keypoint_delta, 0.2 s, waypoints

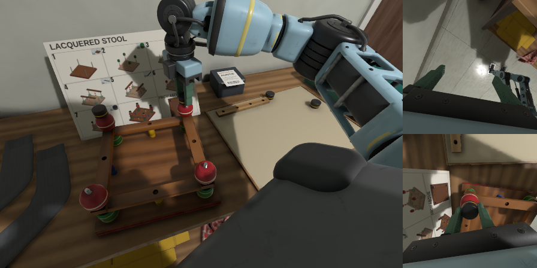R -49 312 437, 0 100 0, 57 0 -82, 35. L -536 312 -288, 0 100 0, 78 0 63, 110. Base. Head -39 47. Camera 468, 0 73 68, 100 0 0

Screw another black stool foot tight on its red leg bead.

R501499499492499514508501489 L500500500 B500500500 E500500
